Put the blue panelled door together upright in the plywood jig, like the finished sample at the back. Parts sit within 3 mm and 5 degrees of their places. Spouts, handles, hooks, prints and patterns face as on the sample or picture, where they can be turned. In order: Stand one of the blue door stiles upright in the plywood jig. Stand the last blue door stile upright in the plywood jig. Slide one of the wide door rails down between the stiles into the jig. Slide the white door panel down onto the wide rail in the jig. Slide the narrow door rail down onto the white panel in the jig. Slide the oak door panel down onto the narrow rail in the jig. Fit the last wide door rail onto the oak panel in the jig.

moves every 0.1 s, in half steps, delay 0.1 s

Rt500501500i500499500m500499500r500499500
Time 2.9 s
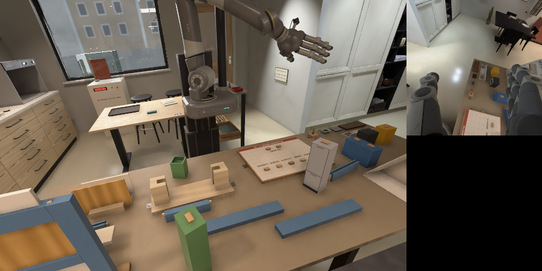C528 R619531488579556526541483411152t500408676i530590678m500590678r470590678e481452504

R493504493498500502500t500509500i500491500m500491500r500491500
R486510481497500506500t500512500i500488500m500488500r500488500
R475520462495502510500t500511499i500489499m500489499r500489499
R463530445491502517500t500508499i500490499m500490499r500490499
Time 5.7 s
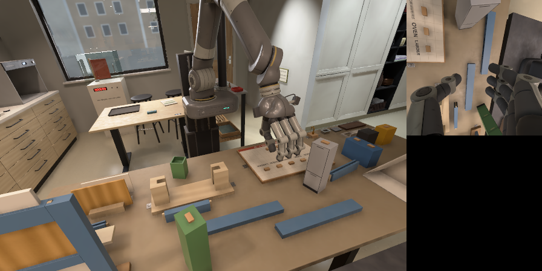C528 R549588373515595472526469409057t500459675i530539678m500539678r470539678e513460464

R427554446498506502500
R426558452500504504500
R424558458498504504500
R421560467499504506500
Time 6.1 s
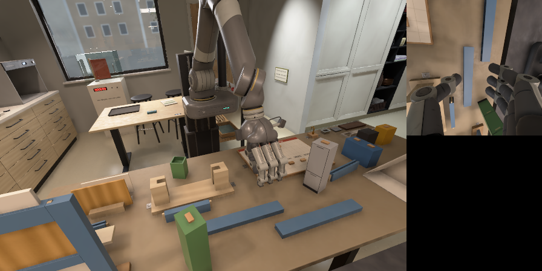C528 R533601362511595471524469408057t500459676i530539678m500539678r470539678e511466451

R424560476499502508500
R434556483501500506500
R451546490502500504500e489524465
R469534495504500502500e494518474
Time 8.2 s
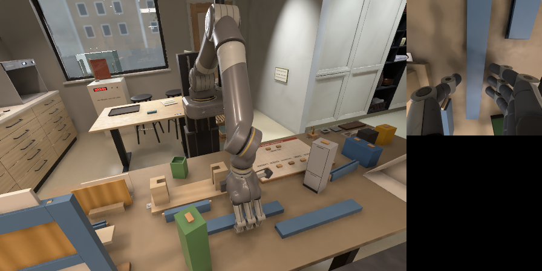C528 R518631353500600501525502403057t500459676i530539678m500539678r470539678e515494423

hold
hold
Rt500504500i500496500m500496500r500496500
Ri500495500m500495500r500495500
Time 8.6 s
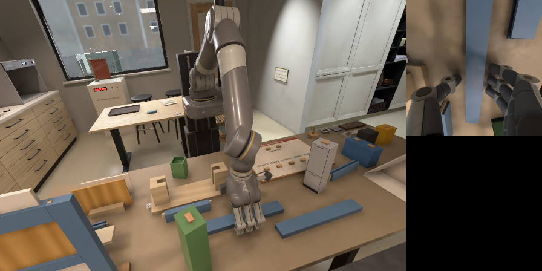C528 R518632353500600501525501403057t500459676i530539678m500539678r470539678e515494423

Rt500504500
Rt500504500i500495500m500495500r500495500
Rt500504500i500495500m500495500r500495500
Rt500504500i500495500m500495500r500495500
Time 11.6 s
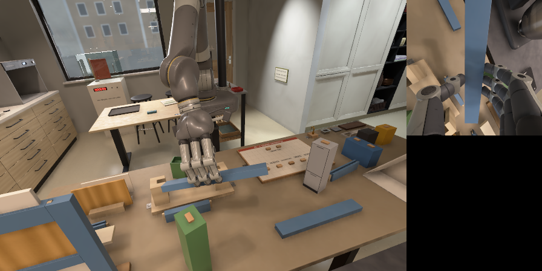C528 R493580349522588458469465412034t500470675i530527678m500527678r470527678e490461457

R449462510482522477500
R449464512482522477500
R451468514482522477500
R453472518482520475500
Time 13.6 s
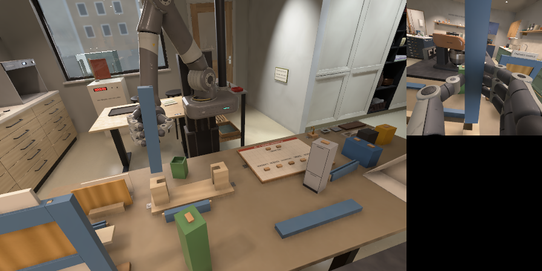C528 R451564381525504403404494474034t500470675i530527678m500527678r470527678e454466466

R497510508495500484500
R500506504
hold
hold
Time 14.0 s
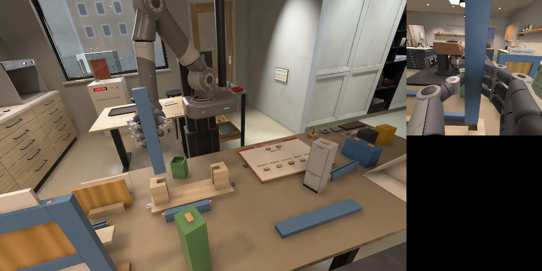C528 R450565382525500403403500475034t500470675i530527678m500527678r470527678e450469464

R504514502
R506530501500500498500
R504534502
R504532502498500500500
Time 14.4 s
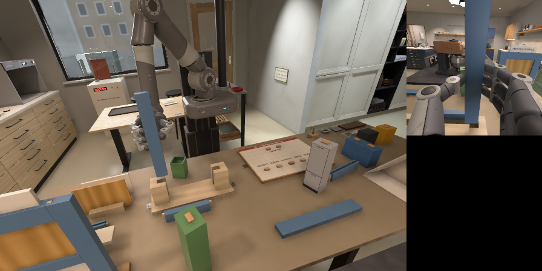C528 R451570382525500403403501475034t500470675i530527678m500527678r470527678e445473461

R504528502
R500524500
R500524500
R500530502
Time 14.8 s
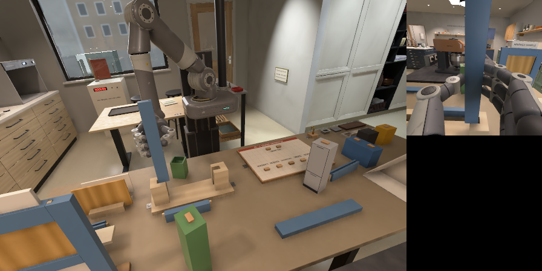C528 R452577382525499403403500475034t500470675i530527678m500527678r470527678e440479457

R500544500
R500558500
R500560500
R498556500
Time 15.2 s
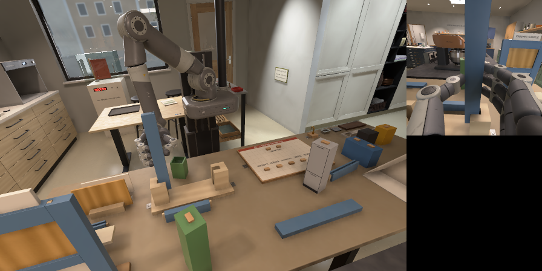C528 R452588382525499403403500475034t500470675i530527678m500527678r470527678e431490452

R498544502502500500500
R498528502
R500522502
R500518502
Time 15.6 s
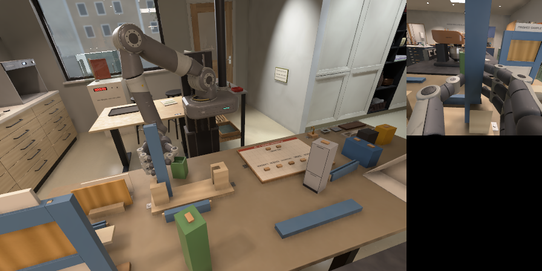C528 R451596382525499403403500475034t500470675i530527678m500527678r470527678e426498450

R498510500
hold
hold
R500500502500500500500t500517495i500490497m500490497r500490497
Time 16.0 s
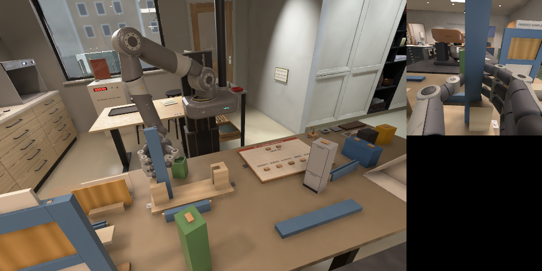C528 R451597382525499403403500475034t500470675i530527678m500527678r470527678e426499449

Rt500506498i500497499m500496499r500497499
Rt500499500i500501500m500501500r500501500
Rt500498500i500502500m500502500r500502500
Rt500497500i500503500m500503500r500503500
Rt500496500i500504500m500504500r500504500
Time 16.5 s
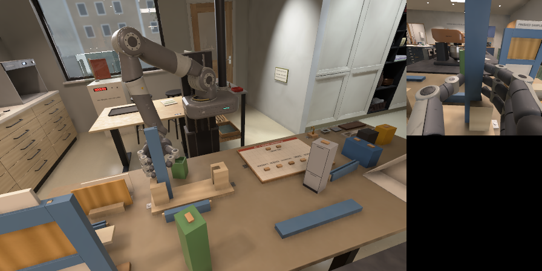C528 R451597382525499403403500475039t500467675i530529678m500529678r470529678e426499450

Rt500494500i500506500m500506500r500506500
hold
Rt500498500
hold
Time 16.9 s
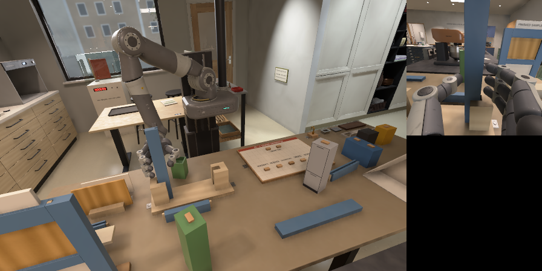C528 R451597383525499403403500475050t500462675i530535678m500535678r470535678e426499450

R498500502t500497500i500505500m500505500r500505500
R495498516
R491494533
R488484551500500498500
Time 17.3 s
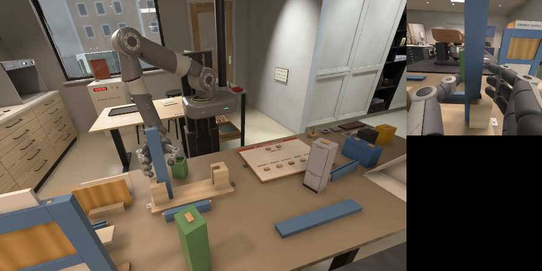C528 R450596386525499403403500475056t500460675i530539678m500539678r470539678e424498452

R485474565499498494500
R490464569501496486500
R498458566502492476500
R508464549501488470500
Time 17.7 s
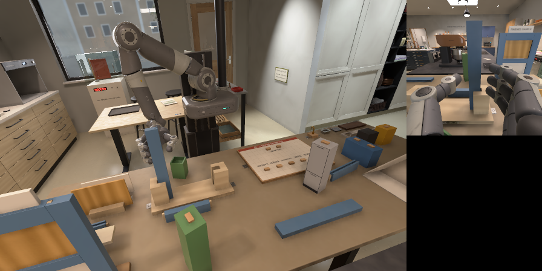C528 R448589401528498404405511472057t500459675i530540678m500539678r470540678e422492463

R517474531501486468500
R525484514501484466500
R530490503499484466500
R536492497499484466500
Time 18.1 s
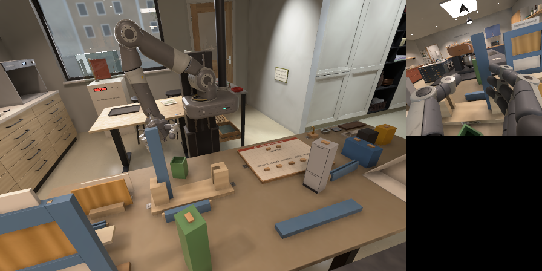C528 R454585405537491407414535463057t500459675i530540678m500540678r470540678e421493465

R538494493501482468500
R541498488503482470500
R543500484510484471500
R547500482516482475500
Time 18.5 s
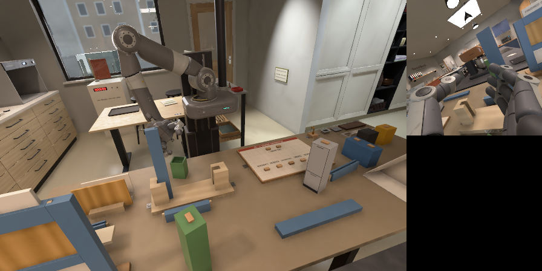C528 R463584403545484412431556454057t500459675i530540678m500540678r470540678e421497460

R548500480520482478500e546480448
R548502478525484482500e560472445
R550502478527484484500
R550500478529484484500
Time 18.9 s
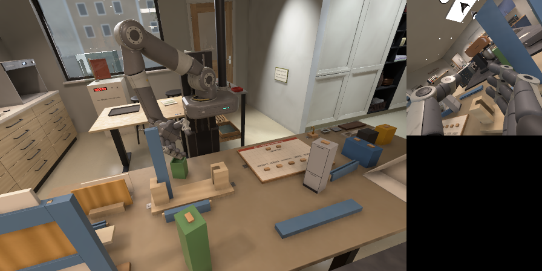C528 R474584398555492417447574458057t500459675i530540678m500540678r470540678e433492449

R550502474529486486500
R554504473531486487500
R554504473533488489500
R554502473533490491500
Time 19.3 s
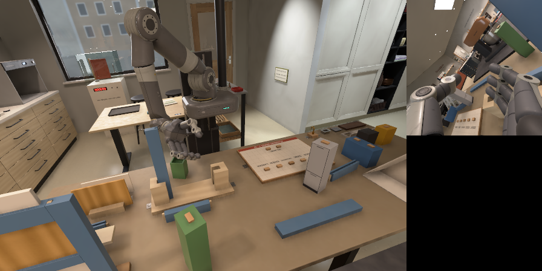C528 R486586393564505423460587472057t500459675i530540678m500540678r470540678e450484441

R554502471534490493500
R556504471534492493500
R556504471536494495500
R556504471536494499500
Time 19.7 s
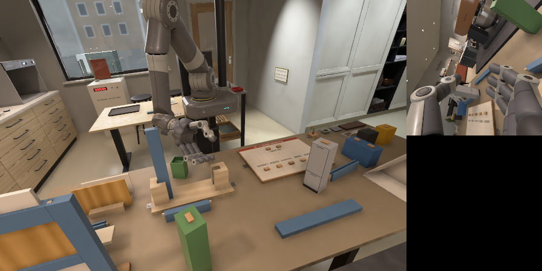C528 R498587386569521431466594494057t500459675i530540678m500540678r470540678e470476439

R556504471536494501500
R556504471536498501500
R556504471536498503500
R556506471537500505500
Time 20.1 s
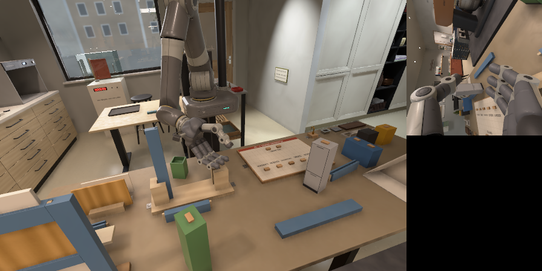C528 R511588380572539442465592518057t500459675i530540678m500540678r470540678e486469444

R556506469537500507500
R558506471537502509500
R558506471535502511500
R558506473535502511500
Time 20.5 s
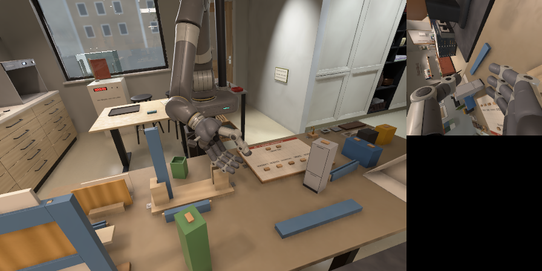C528 R524590374569557455460581542057t500459675i530540678m500540678r470540678e497465450

R558506473535504513500
R558506471533506515500
R558508471531508515500
R558510473532508517500
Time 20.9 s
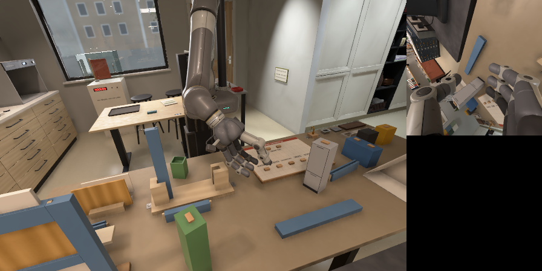C528 R537592368560574470454563563057t500459675i530540678m500540678r470540678e507466451

R558510473530508520500
R560510473528510522500
R562512473528512522500
R570516472524516522500
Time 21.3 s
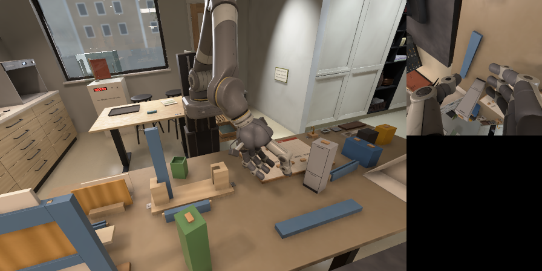C528 R549595362546588485451539578057t500459675i530540678m500540678r470540678e521471448

R576520470518518525500
R580522471512520527500
R580524471509522529500
R576530472506524528500
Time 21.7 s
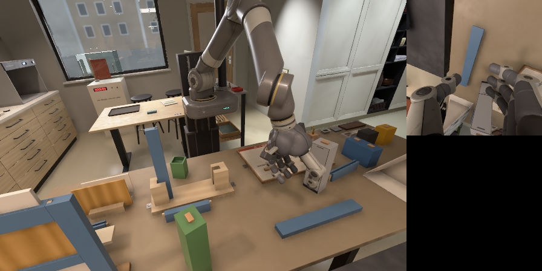C528 R566600355525596490457520588057t500459675i530540678m500540678r470540678e542483447

R572536474506524526500
R562544479504522524500
R551550484504522520500
R531546491501516510500
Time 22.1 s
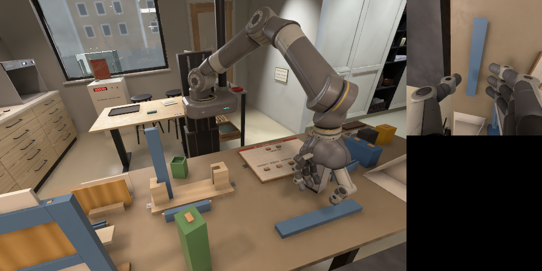C528 R580610351505600492470509595057t500459675i530540678m500540678r470540678e558502445

R514538495498508504500
R502520498
hold
hold
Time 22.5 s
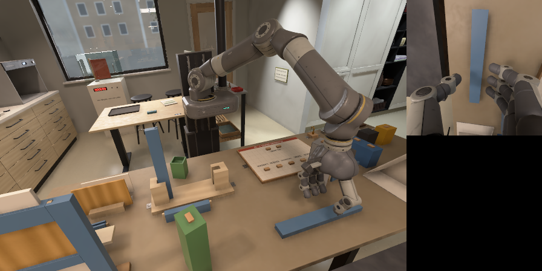C528 R582615350503600492474509596057t500459675i530540678m500540678r470540678e561507444

R498514500500500500500
R498530500
R496548498
R496558498502502500500
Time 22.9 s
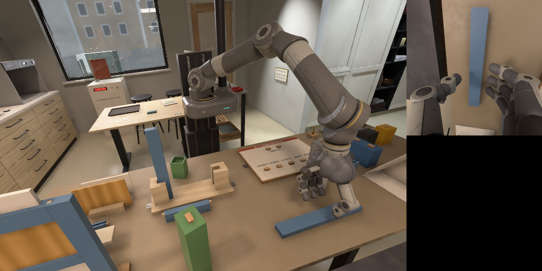C528 R581621350503600492474508596057t500459675i530540678m500540678r470540678e562510443

R496554498
R498540498500500500500
R498528502
R500522502
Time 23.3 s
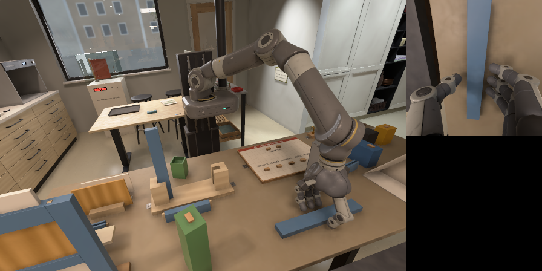C528 R581631350502600493474508596057t500459675i530540678m500540678r470540678e562516440

R500514500
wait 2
Rt500504500i500496500m500496500r500496500
Ri500495500m500495500r500495500
Rt500504500
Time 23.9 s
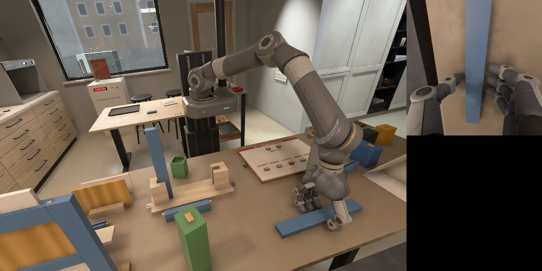C528 R581632350502600493474507596055t500460675i530539678m500538678r470538678e562517440

Rt500504500i500495500m500495500r500495500
Rt500504500i500495500m500495500r500495500
Rt500504500i500495500m500495500r500495500
Rt500504500i500495500m500495500r500495500
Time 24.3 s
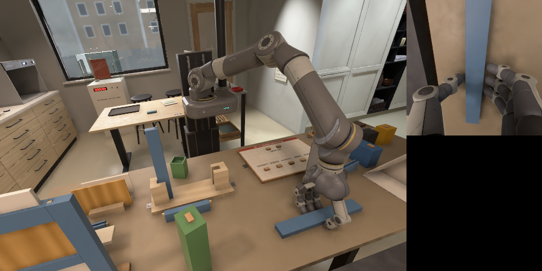C528 R581632350502600493474507596045t500465675i530533678m500533678r470532678e562517440

R500500500t500504500i500495500m500495500r500495500
Rt500504500i500496500m500495500r500500501
Rt500499500i500496500m500495500r500501500
Rt500503500i500499500m500499500r500498500
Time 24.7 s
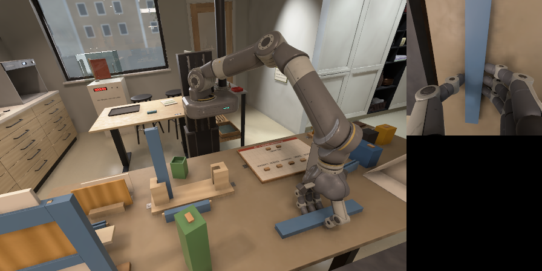C528 R581632350502600493474508596037t500467676i530528678m500528678r470529678e562517440

Rt500513496i500495498m500495498r500492498
Rt500522493i500491497m500491497r500488497
Rt500524491i500489496m500488496r500488496
Rt500523492i500488497m500487497r500487497
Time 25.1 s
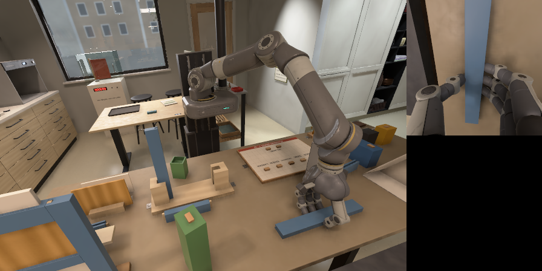C528 R581633350502600493474508596034t500470675i530527678m500527678r470528678e562517440

Rr500487496
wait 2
R500482500
R498462498498500500500
R492438497494500501500
R483424493488496499500
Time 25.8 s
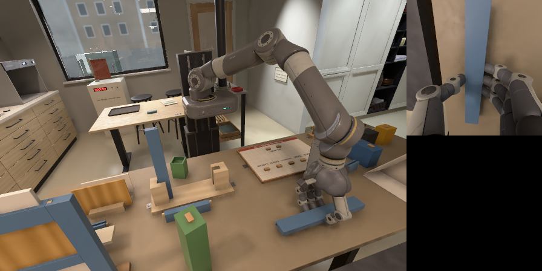C528 R580625349502600491474510596034t500470675i530527678m500527678r470528678e562512443

R475416488482488500500
R465420485476482500500
R460428483472478502500
R458434483472478504500
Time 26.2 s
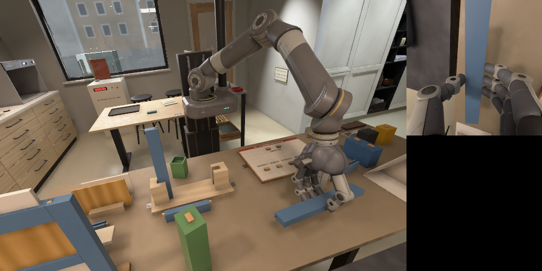C528 R573607346505596473462526589034t500470675i530527678m500527678r470528678e558496451

R459440485474478506500
R456444484475478508500
R457448486473478508500
R457450488473478508500
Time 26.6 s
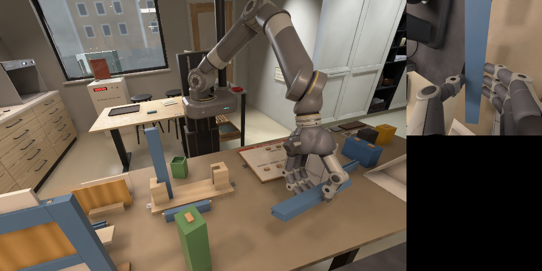C528 R564595342506589455446541574034t500470675i530527678m500527678r470528678e550483457

R455454490473480508500
R455456488473480510500
R455460490475480510500
R455462492475480510500
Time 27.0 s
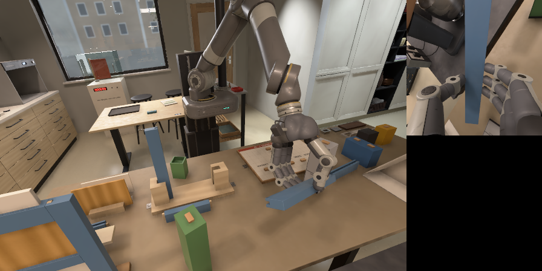C528 R554585339509579439432550554034t500470675i530527678m500527678r470528678e538472460

R455466494475480512500
R455468496475482512500
R458468498475482512500e413472493
R458468498475480512500e423478496
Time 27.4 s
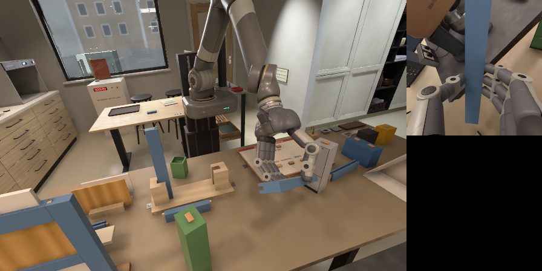C528 R544577337512566426421551533034t500470675i530527678m500527678r470528678e519464459

R458470500473480512500
R458472502473480512500
R458474504473482514500
R456476506473482514500
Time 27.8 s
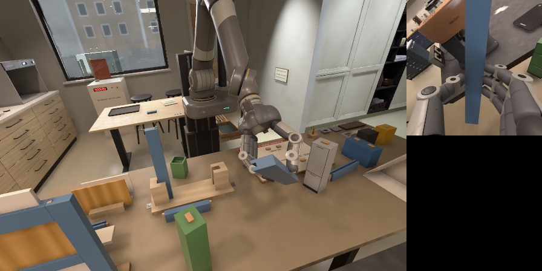C528 R535571337517551416412547510034t500470675i530527678m500527678r470527678e507461459

R458480508473482514500
R459480510473484514500
R459482512473484514500
R461484511471486516500
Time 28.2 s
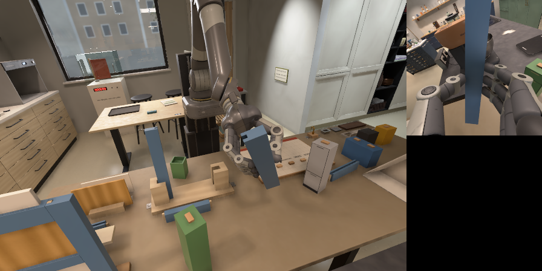C528 R526566339524536410407536490034t500470675i530527678m500527678r470527678e501461459

R461486513471488516500
R465488515471488516500
R467488515471488516500
R467488515469490517500
